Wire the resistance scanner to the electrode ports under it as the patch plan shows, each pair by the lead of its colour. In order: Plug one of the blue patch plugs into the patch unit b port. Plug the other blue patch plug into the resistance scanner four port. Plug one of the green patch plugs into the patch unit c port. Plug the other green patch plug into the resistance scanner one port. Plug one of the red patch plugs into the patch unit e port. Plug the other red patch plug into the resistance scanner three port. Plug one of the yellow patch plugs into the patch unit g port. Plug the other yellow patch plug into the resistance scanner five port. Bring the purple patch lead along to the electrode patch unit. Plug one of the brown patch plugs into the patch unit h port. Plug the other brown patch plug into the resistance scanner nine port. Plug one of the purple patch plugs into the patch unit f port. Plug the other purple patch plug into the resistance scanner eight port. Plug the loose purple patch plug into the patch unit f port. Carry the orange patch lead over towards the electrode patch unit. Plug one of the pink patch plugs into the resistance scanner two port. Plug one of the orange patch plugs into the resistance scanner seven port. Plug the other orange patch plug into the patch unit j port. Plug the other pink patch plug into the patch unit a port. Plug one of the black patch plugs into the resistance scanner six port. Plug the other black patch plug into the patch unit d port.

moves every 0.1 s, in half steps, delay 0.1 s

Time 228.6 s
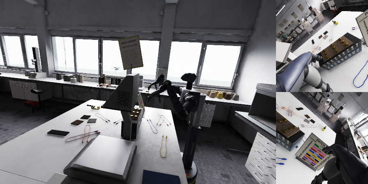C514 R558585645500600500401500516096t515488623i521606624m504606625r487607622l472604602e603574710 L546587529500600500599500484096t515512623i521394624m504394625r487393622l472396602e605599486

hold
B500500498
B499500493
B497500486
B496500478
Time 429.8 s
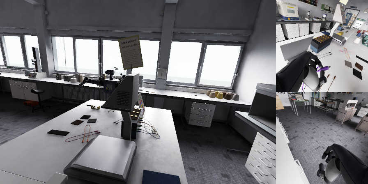C514 R252629761524588458407510466007t517532607i518563608m506543574r490540566l479539560e238608863 L434589707444567452430493571001t517465606i518443608m506455562r490457556l478458551e500608772

L484386531491500516500e477442466
L487390522490500514500
L493402515488498513500
L496420508486498514500
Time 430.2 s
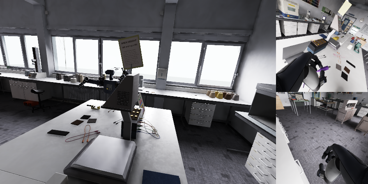C514 R252629761524588458407510466007t517532607i518563608m506543574r490540566l479539560e238608863 L431564714437556446431490571001t517465606i518443608m506455562r490457556l478458551e495596764

L499436504486498514500
L501446502486498514500
L502452499489498510500
L500458500492498507500
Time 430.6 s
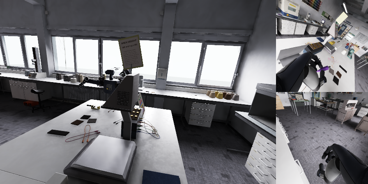C514 R252629761524588459407510466007t517532607i518563608m506543574r490540566l479539560e238608863 L430548715433544440431490571001t517465606i518443608m506455562r490457556l478458551e492591762

L498466501496500506500
L500470500
L502474499498500501500
L500476500
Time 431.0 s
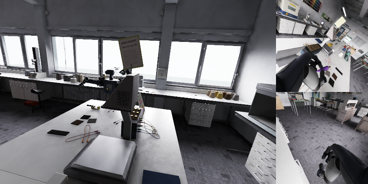C514 R252629761524588458407510466007t517532607i518563608m506543574r490540566l479539560e238608863 L430540715431539439431489571001t517465606i518443608m506455562r490457556l478458551e489587760

L501476502
L501474502
L500470500e490476502
L499464498
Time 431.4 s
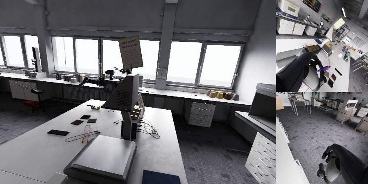C514 R252629761524588458407510466007t517532607i518563608m506543574r490540566l479539560e238608863 L430535715431538438431490571001t517465606i518443608m506455562r490457556l478458551e487583759

L500460500
L498456501
L498450501
L500448500
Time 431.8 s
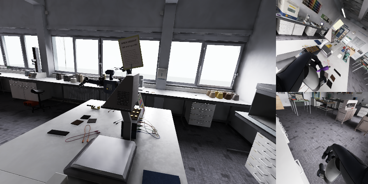C514 R252629761524588458407510466007t517532607i518563608m506543574r490540566l479539560e238608863 L430526715431538439431490571001t517465606i518443608m506455562r490457556l478458551e483576758

L501458502
L501470502
L500484500
hold
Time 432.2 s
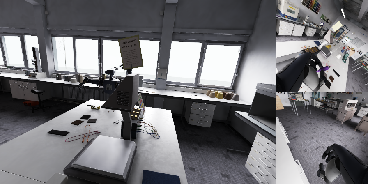C514 R252629761524588458407510466007t517532607i518563608m506543574r490540566l479539560e238608863 L430517715431538439431490572001t517465606i518443608m506455562r490457556l478458551e479570758

hold
hold
hold
hold
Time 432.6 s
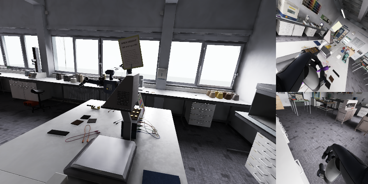C514 R252629761524588459407510466007t517532607i518563608m506543574r490540566l479539560e238608863 L430516715431538438431490571001t517465606i518443608m506455562r490457556l478458551e478569758

hold
hold
hold
hold
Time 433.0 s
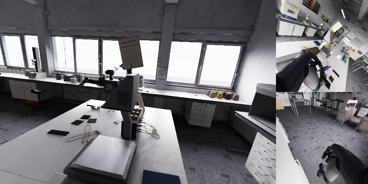C514 R252629761524588458407510466007t517532607i518563608m506543574r490540566l479539560e238608863 L430516715431538438431490571001t517465606i518443608m506455562r490457556l478458551e478569758

hold
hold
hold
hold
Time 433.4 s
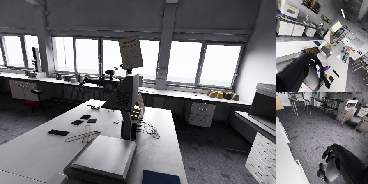C514 R252629761524588458407510466007t517532607i518563608m506543574r490540566l479539560e238608863 L430516715431538438431490571001t517465606i518443608m506455562r490457556l478458551e478569758

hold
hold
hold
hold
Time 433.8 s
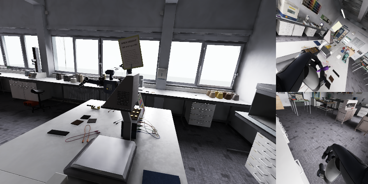C514 R252629761524588458407510466007t517532607i518563608m506543574r490540566l479539560e238608863 L430516715431538438431490571001t517465606i518443608m506455562r490457556l478458551e478569758

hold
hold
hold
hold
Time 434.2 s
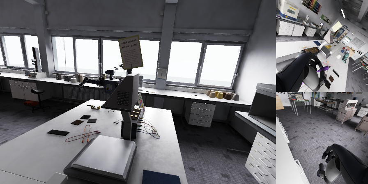C514 R252629761524588458407510466007t517532607i518563608m506543574r490540566l479539560e238608863 L430516715431538438431490571001t517465606i518443608m506455562r490457556l478458551e478569758

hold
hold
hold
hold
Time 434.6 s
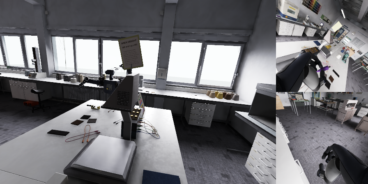C514 R252629761524588458407510466007t517532607i518563608m506543574r490540566l479539560e238608863 L430516715431538438431490571001t517465606i518443608m506455562r490457556l478458551e478569758

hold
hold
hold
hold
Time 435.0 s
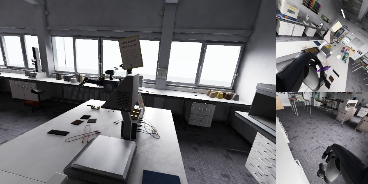C514 R252629761524588458407510466007t517532607i518563608m506543574r490540566l479539560e238608863 L430516715431538438431490571001t517465606i518443608m506455562r490457556l478458551e478569758

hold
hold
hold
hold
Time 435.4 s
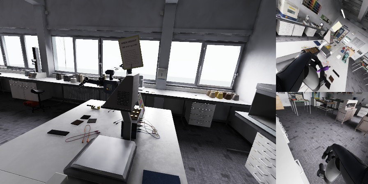C514 R252629761524588458407510466007t517532607i518563608m506543574r490540566l479539560e238608863 L430516715431538438431490571001t517465606i518443608m506455562r490457556l478458551e478569758

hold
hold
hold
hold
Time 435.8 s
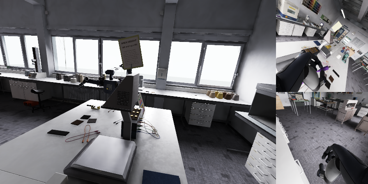C514 R252629761524588458407510466007t517532607i518563608m506543574r490540566l479539560e238608863 L430516715431538438431490571001t517465606i518443608m506455562r490457556l478458551e478569758

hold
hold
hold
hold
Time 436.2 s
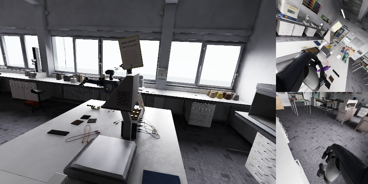C514 R252629761524588458407510466007t517532607i518563608m506543574r490540566l479539560e238608863 L430516715431538438431490571001t517465606i518443608m506455562r490457556l478458551e478569758

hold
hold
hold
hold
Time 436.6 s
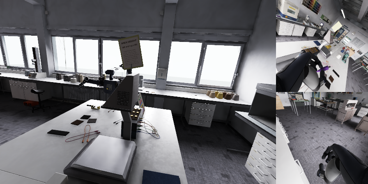C514 R252629761524588458407510466007t517532607i518563608m506543574r490540566l479539560e238608863 L430516715431538438431490571001t517465606i518443608m506455562r490457556l478458551e478569758

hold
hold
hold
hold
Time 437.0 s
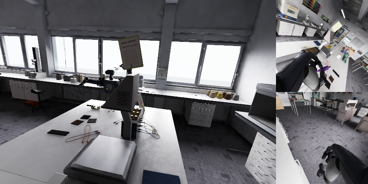C514 R252629761524588458407510466007t517532607i518563608m506543574r490540566l479539560e238608863 L430516715431538438431490571001t517465606i518443608m506455562r490457556l478458551e478569758

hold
B500500501
B500500507
B500500517
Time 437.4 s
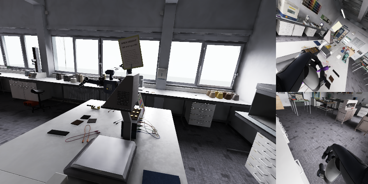C514 R252629761524588459407510466007t517532607i518563608m506543574r490540566l479539560e238608863 L430516715431538438431490571001t517465606i518443608m506455562r490457556l478458551e479569758

B500500529
L504500501 B500500539
R503498497 B500500548
L504500501 B500500557
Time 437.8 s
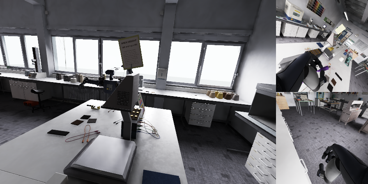C514 R258629751528588460410510458007t517532607i518563608m506543574r490540566l479539560e236608852 L439516720436538433425490566001t517465606i518443608m506455562r490457556l478458551e484569767

R502500500 L502500501 B500500564
B500500570
L502498502500498500500 B500500574
R502500500 B500500577
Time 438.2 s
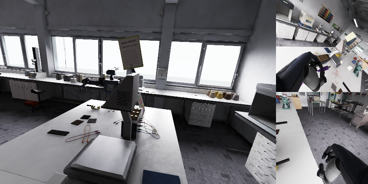C514 R274629733534588466417510444007t517532607i518563608m506543574r490540566l479539560e236607825 L458516731448538424416490553001t517465606i518443608m506455562r490457556l478458551e496569788

L500500502 B500500578
B500500579
B500500578
B500500575
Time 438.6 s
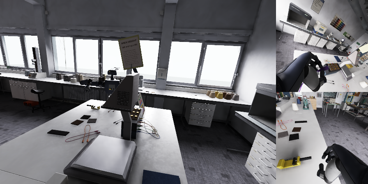C514 R306629710541588476435510425007t517532607i518563608m506543574r490540566l479539560e243607792 L483516757470538412404490528001t517465606i518443608m506455562r490457556l478458551e504569818

B500500570
B500500564
B500500557
R497500501 B500500548
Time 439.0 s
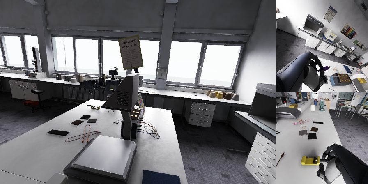C514 R335629698546588485453510413007t517532607i518563608m506543574r490540566l479539560e256607765 L498516782490538408401490507001t517465606i518443608m506455562r490457556l478458551e506569846

B500500539
B500500529
R496500498 L497500496 B500500519
B500500508
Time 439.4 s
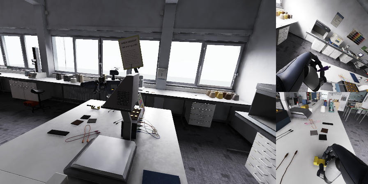C514 R352629694547588491464510407007t517532607i518563608m506543574r490540566l479539560e266607751 L504516797501538408401490495001t517465606i518443608m506455562r490457556l478458551e504569862

R496500500 L497498496500502500500
R497500501
hold
hold
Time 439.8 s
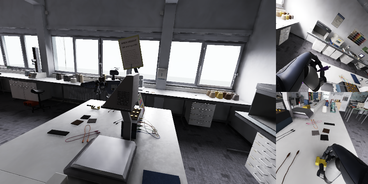C514 R354629694547588491465510407007t517532607i518563608m506543574r490540566l479539560e267608749 L504516799502538408401490494001t517465606i518443608m506455562r490457556l478458551e503569864

hold
hold
hold
R509506496497512501500
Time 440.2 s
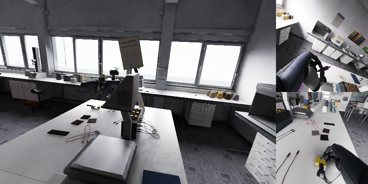C514 R354629694547588491465510407007t517532607i518563608m506543574r490540566l479539560e267608749 L505516799502538408401490494001t517465606i518443608m506455562r490457556l478458551e503569863

R523514492494526503500
R537522487490540506500
R553532479489550508500
R569542467492554507500
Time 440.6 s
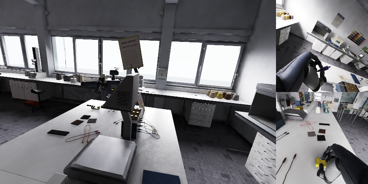C514 R358632692543588480449505414007t517532607i518563608m506543574r490540566l479539560e273600743 L504516799502538407401490494001t517465606i518443608m506455562r490457556l478458551e503569863

R582550456495552504500e651422410
R586556452499550502500
R589556451500548500500
R589556451501548498500
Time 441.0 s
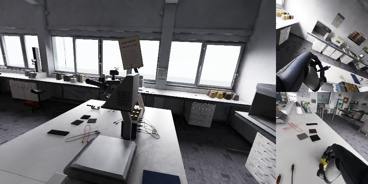C514 R374642682528588462420500440007t517532607i518563608m506543574r490540566l479539560e303584724 L505516798502538408401490494001t517465606i518443608m506455562r490457556l478458551e503569863

R587554450498546499500
R586556449498548499500
R584560453500550500500
R567564462500552500500
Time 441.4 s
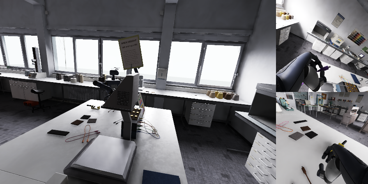C514 R392655671513588455404500473007t517532607i518563608m506543574r490540566l479539560e338590716 L504516799502538408401490494001t517465606i518443608m506455562r490457556l478458551e503569863

R551566471498552499500
R535556478498544499500
R524542486498534499500
R509522491498520499500
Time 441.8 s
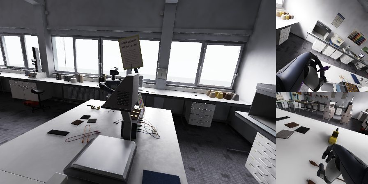C514 R404669664495588454401500510007t517532607i518563608m506543574r490540566l479539560e365605718 L505516798502538408401490494001t517465606i518443608m506455562r490457556l478458551e503569863

R502508497
hold
hold
hold
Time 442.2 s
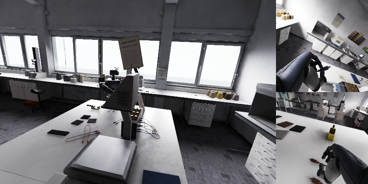C514 R406672663491588454402500519007t517532607i518563608m506543574r490540566l479539560e371610720 L505516799502538408401490494001t517465606i518443608m506455562r490457556l478458551e503569863

hold
hold
hold
hold
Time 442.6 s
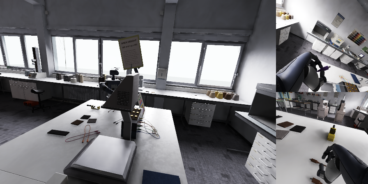C514 R405672663491588454402500519007t517532607i518563608m506543574r490540566l479539560e370610720 L505516799502538408401490494001t517465606i518443608m506455562r490457556l478458551e503569863

hold
hold
hold
hold
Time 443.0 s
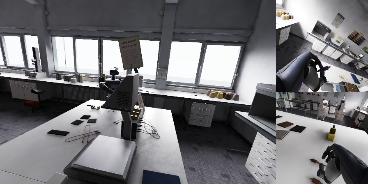C514 R405672663491588454402500519007t517532607i518563608m506543574r490540566l479539560e370610720 L504516799502538408401490494001t517465606i518443608m506455562r490457556l478458551e503569863

hold
hold
hold
R482528483500504500500t501498500i500501500
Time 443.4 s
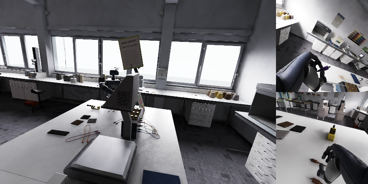C514 R405672663491588454402500519007t517532607i518563608m506543574r490540566l479539560e370610720 L504516799502538408401490494001t517465606i518443608m506455562r490457556l478458551e503569863

R468554466500508500500t501497500i500503500
R474556469t500497500i500502500
R490540481
R498528492
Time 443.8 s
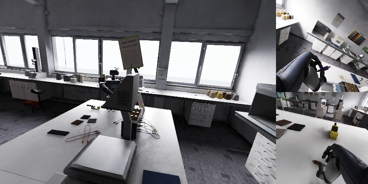C514 R401681658489588454403500522010t518529607i518565608m506543574r490540566l479539560e372616721 L504516798502538408401490494001t517465606i518443608m506455562r490457556l478458551e503569864

R500520500
R501512503
R500506500
hold
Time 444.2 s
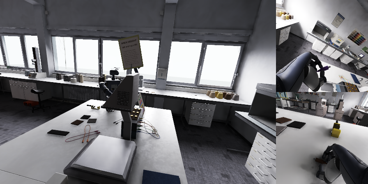C514 R401685657489588454402500522011t517529607i518565608m506543574r490540566l479539560e373620722 L505516799502538407401490494001t517465606i518443608m506455562r490457556l478458551e503569863

hold
hold
Rt500499500
hold
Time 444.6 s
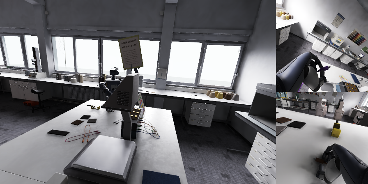C514 R401685657490588454402500522011t517529606i518565608m506543574r490540566l479539560e373620722 L504516799502538407401490494001t517465606i518443608m506455562r490457556l478458551e503569863

Rt500501500i500498500
Rt500505500i500495500
R500500500
Ri501495500
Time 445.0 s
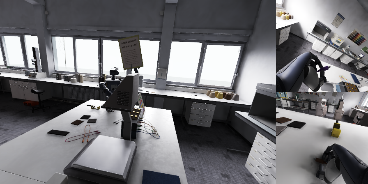C514 R401685657490588454402500522009t517530606i518564608m506543574r490540566l479539560e373620722 L504516799502538408401490494001t517465606i518443608m506455562r490457556l478458551e503569863

Rt500502500i501495500
Ri501495500
Ri500499500
Rt500501499i500497498r500500499l500500499
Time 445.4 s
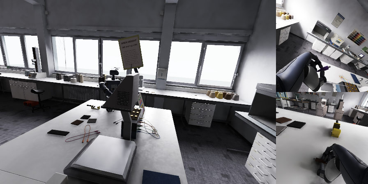C514 R401685657490588454402500522003t518533606i519558608m506543574r490540566l479539560e373620722 L505516799502538408401490494001t517465606i518443608m506455562r490457556l478458551e503569863

R501500498t501505497i501494496m500500497r500500497l500500498
R501492498t501506497i501493496l501500497
R500480500t500502498i500497498m500500497r500500497
R497464501t500503499i500496499m500500497r500500497l501500497
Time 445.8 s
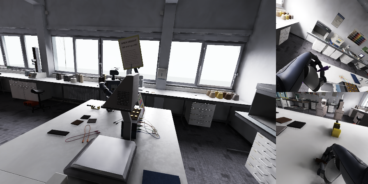C514 R401685657490588454402500522001t518534606i519557607m506543572r490540564l479539558e374620722 L505516798502538408401490494001t517465606i518443608m506455562r490457556l478458551e503569863

R497454501m500500497r500500497
R500462500m500500497r500500497l500500498
R500484500m500500497r500500497l500500498
hold
